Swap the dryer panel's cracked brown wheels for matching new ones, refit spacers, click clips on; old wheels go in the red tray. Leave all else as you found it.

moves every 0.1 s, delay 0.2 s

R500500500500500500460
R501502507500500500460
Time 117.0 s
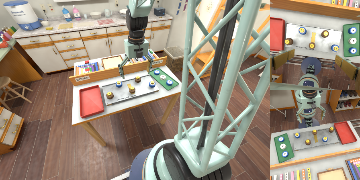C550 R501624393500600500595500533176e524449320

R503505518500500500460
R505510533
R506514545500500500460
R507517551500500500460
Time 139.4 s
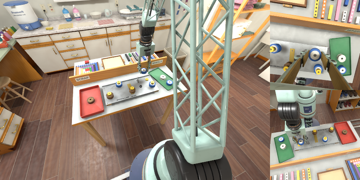C550 R519647436501600501595499533056e529472361

R482510487
R490510493
R496507497
hold
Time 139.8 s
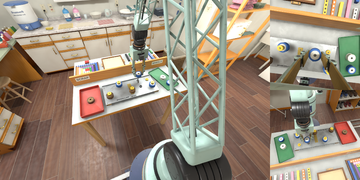C550 R507651427501600501595499533056e522471358

hold
hold
R500507500
R500514500
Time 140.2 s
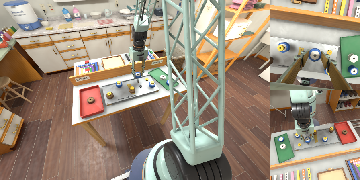C550 R506652427500600500595500533056e522472359

R500516501
R500512500
R500506500
hold
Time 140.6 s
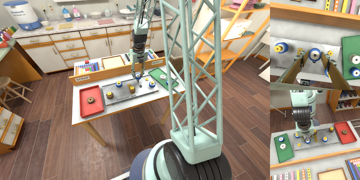C550 R506657427500600500595500533056e521474362

hold
hold
R500510500
R500519500
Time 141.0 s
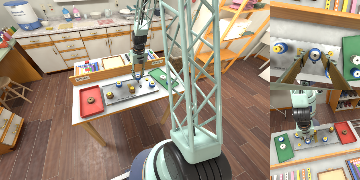C550 R506658427500600500595500533056e521475363

R500521501
R500513500500500500514
R500505500
hold
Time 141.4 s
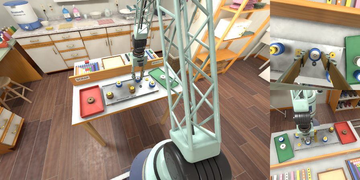C550 R506665427500600500595500533056e520479367

hold
hold
hold
R500500500
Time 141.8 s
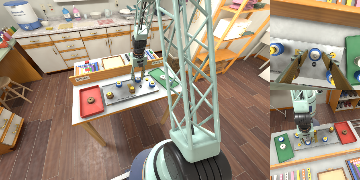C550 R506665427500600500595500533070e520479368

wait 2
R500493500
R500486500
R500475500
R501470497500500500470
R509473479
